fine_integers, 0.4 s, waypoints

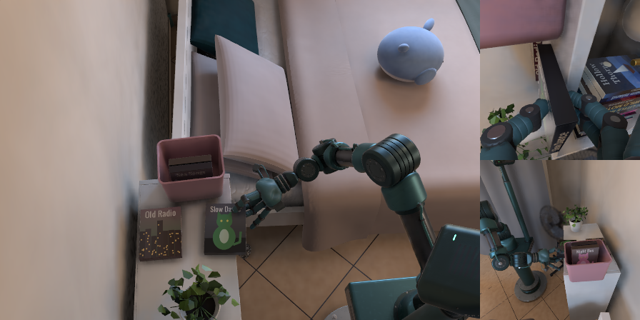R 353 548 12, -36 89 -29, 11 -27 -96, 17, tips 0 -22 144, 35 97 134, 12 13 146, -12 13 147, -35 97 134. Camera -222 589 1241, 53 -4 -85, -9 -100 0
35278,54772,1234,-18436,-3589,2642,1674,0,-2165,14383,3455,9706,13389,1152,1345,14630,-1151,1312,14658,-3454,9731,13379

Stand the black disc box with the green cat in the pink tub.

35323,54676,2577,-18445,-3593,2636,205,0,39,13440,3454,8872,14011,1152,-477,13784,-1152,-600,13826,-3455,8977,13911
